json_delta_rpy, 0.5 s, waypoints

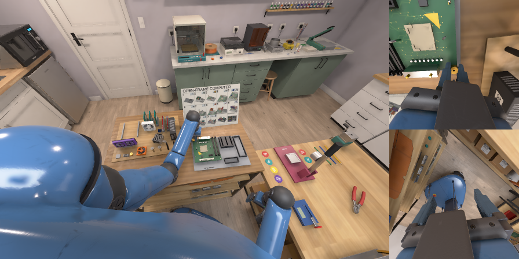R 300 -240 890, 0 0 -100, -26 -97 0, 94. L 561 201 895, 0 0 -100, -22 98 0, 18. Base. Head 20 52. Camera 101 26 1639, 58 21 -79, 34 -94 0

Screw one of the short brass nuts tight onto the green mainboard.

{"right": {"position": {"x": 0.1, "y": 0.3, "z": 0.7}}, "left": {"position": {"x": -1.7, "y": -0.3, "z": -1.4}, "rotation": {"roll": 0.0, "pitch": -0.1, "yaw": -2.2}, "grip": 0.32}, "base": {"forward": 0.0, "left": -0.4, "turn_left": 0.0}, "head": {"pan": -0.1, "tilt": 0.0}}
